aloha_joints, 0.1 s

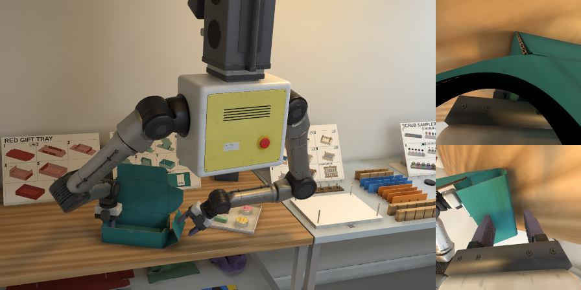R joints 10 28 -79 111 -8 -44 123, 246 37 69, 40 60 -69, -38 -58 -72, 55. L joints 23 43 -57 89 45 -71 6, 418 295 23, 0 0 -100, -55 -84 0, 9. Torso joints 747. Base. Camera -1192 662 985, 83 -43 -34, -44 -90 5
[0.405, 0.743, -0.998, 1.546, 0.780, -1.239, 0.113, 0.10, 0.179, 0.486, -1.385, 1.932, -0.144, -0.762, 2.155, 0.59, 0.747, 0.000, 0.000, 0.000]

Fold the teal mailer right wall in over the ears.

[0.406, 0.744, -0.998, 1.548, 0.780, -1.239, 0.111, 0.06, 0.195, 0.461, -1.393, 1.896, -0.165, -0.730, 2.180, 0.59, 0.746, 0.000, 0.000, 0.000]
